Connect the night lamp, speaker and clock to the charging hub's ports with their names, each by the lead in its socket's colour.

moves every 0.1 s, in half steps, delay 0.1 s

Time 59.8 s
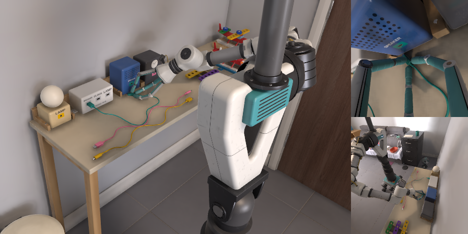C536 R473702572426567505567574495012t500486700i510505698m488504699e604618539

Ri483493495
Rt500488500i481493494
Ri478494491
Ri476496490
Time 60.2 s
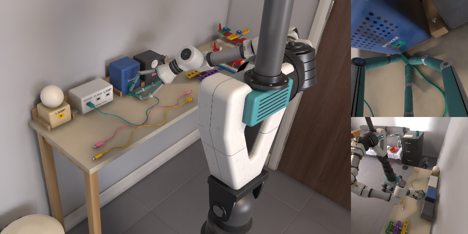C536 R473703572426567505567574495014t500473700i506501698m492501698e604619539

Ri476498490
Ri476500490
Ri475501490
Ri475501490
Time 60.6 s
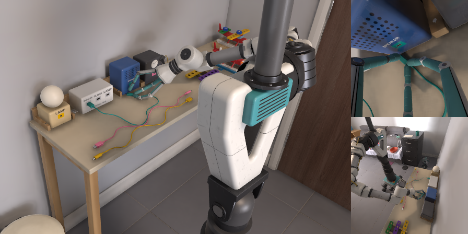C536 R473703572426567505567574495014t500471700i502500697m490501699e604619539

hold
hold
hold
R507496496
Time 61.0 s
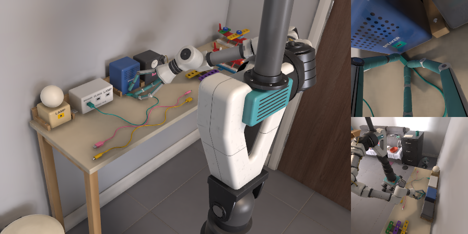C536 R473702572426567505567574495015t500471700i500502697m488501699e604619539

R513490495
R516476497
R511462496
R507450495499508496500
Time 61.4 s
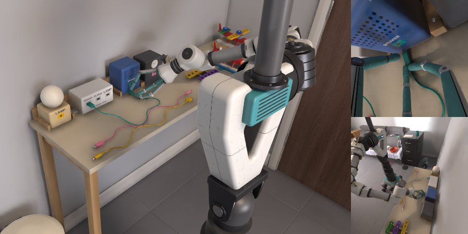C536 R475701572426568505567574495020t500471700i489508694m495496697e605618539

R502444489500516492500i515492504e498426513
R505444485500526490500e487398517
R509446482498532490500e480384514
R516452478498536490500i505495500e477390509
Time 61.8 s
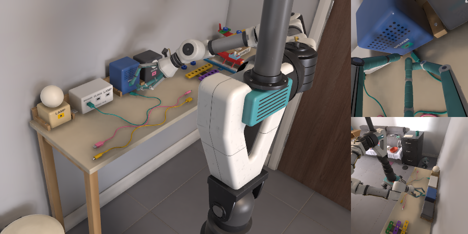C536 R476693571430570512569571489017t500471700i497505696m508494692e606607541

R522454475496538493500e490414502
R525462473499540494500e500448498
R531472471500544498500e515482495
R533484471502546502500e522506496
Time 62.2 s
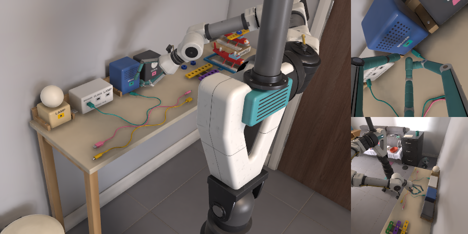C536 R479687568436573524568569474017t500471700i498505696m509494692e604592541

R533504471505546507500e514528497
R520518480508544511500e498538502
R501526496508538511500
R484524509506530509500
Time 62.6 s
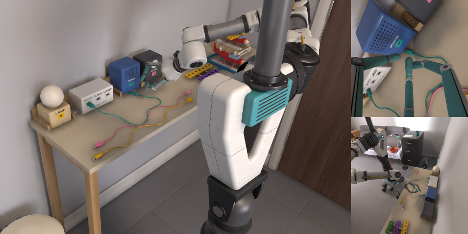C536 R485688565442570541557571460017t500471700i498505696m509494692e606594541

R473520518
R473514518
R482506512
hold
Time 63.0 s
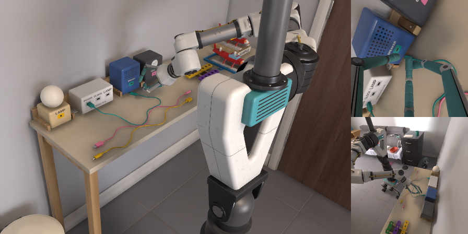C536 R481691568444567548551574456017t500471700i498505696m509494692e600599542

hold
hold
R502500502502490500500t500503500i514502504m479513508
R503502505500480500500t500508500
R506504509500466500500t500512500
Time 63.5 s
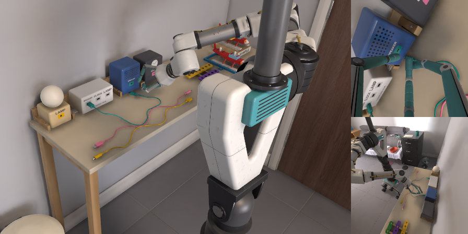C536 R480692568444567548551574456016t500472700i501506697m506495693e599599543

R506504511500458500500t500504500i502500500m495503501e526468495
R506506509500454498500t500506497i490494495m509495496e518464496
R505504507500456500500t500503500i501500500m499501500e498456498
R504502501498462500500t500505499i496498499m504498499e490458500
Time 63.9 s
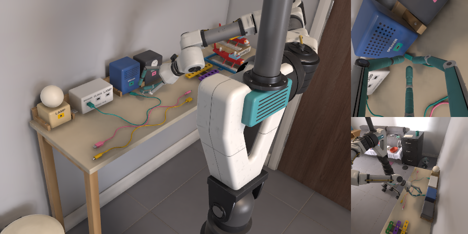C536 R481693569436568535560573468013t500481699i509505699m491505698e603596542

R502498502498470502500t500511497i489494495m511494495e488466500
R498498509502480502500t500520492i477487488m523487488
R496498513502486502500t500498502i507504502m493505502
R498496509502488502500
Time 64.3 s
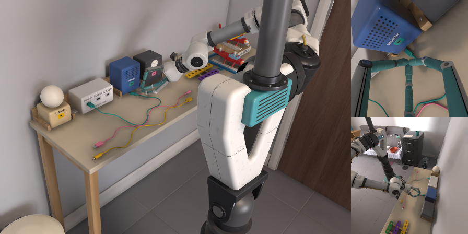C536 R481694570430568522565573478000t500492696i504501696m496501696e602590542

R504496499
hold
Rm499500501
hold
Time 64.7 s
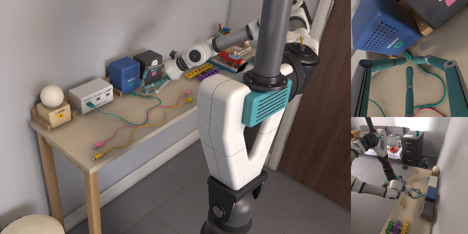C536 R481694572429568519566573482014t500486699i512506699m488507699e607597541

hold
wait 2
R498496492
R498496488
hold
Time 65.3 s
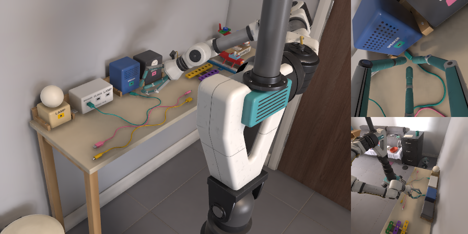C536 R481694571429568519565574483014t500486699i512506699m488507700e607598541

hold
R498496492
hold
hold
R485506497
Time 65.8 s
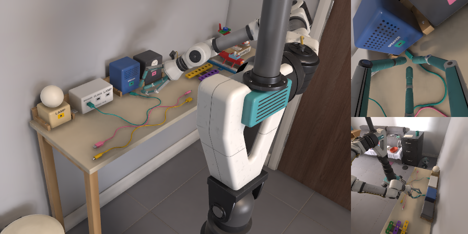C536 R481694571429568519565574483014t500486699i512506699m488507700e607597541

R473516499502502500500e473522505
R465528501502504500500e463530507
R465534501e463532507
R475536499e471532506
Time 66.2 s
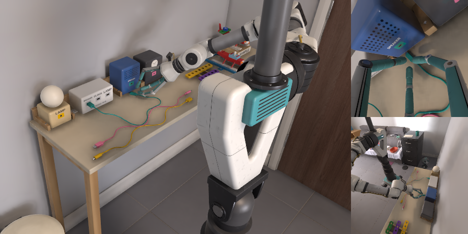C536 R477697572429568520565574482014t500486699i512506699m488507700e603599542

R485530499500502500500e480532502
R493518497
hold
hold
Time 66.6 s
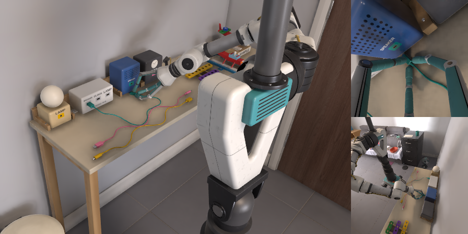C536 R475702572429568520565574481014t500486699i512506699m488505699e599602542

Ri500502501m500502500
Rm500503500
Rm500504501
Rt500487500i483493495m517493495
hold
Rt500488500m514494496
